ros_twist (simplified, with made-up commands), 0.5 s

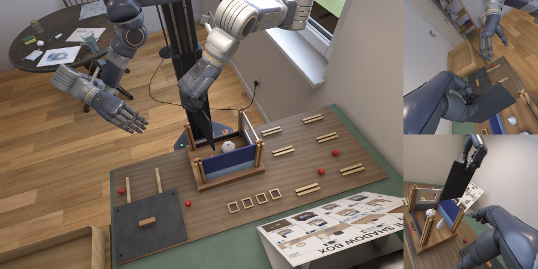R 410 -275 1157, 13 39 -91, 78 53 34, 96, tips 15 -12 123, 21 106 124, 4 106 125, -13 107 122, -28 104 102. L 522 -74 1261, 0 0 -100, -16 99 0, 1, tips 15 -38 124, 24 -53 125, 6 -53 125, -10 -43 56, -22 -41 51. Base. Camera 953 -127 1708, -59 7 -80, 27 95 -12

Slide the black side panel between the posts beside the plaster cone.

right_twist: {linear: {x: 0.000, y: 0.000, z: 0.000}, angular: {x: 0.00, y: 0.00, z: 0.00}}
right_gripper: {position: 0.096}
right_thumb: {thumb_x: 0.000, thumb_y: 0.000, thumb_z: 0.000}
right_index: {index_x: 0.000, index_y: 0.000, index_z: 0.000}
right_middle: {middle_x: 0.000, middle_y: 0.000, middle_z: 0.000}
right_ring: {ring_x: 0.000, ring_y: 0.000, ring_z: 0.000}
right_little: {little_x: 0.000, little_y: 0.000, little_z: 0.000}
left_twist: {linear: {x: -0.046, y: -0.073, z: -0.050}, angular: {x: 0.00, y: 0.00, z: -0.31}}
left_gripper: {position: 0.000}
left_thumb: {thumb_x: 0.000, thumb_y: 0.000, thumb_z: 0.000}
left_index: {index_x: 0.000, index_y: 0.000, index_z: 0.000}
left_middle: {middle_x: 0.000, middle_y: 0.000, middle_z: 0.000}
left_ring: {ring_x: 0.000, ring_y: 0.000, ring_z: 0.000}
left_little: {little_x: 0.000, little_y: 0.000, little_z: 0.000}
cmd_vel: {linear: {x: 0.000, y: 0.000}, angular: {z: 0.000}}
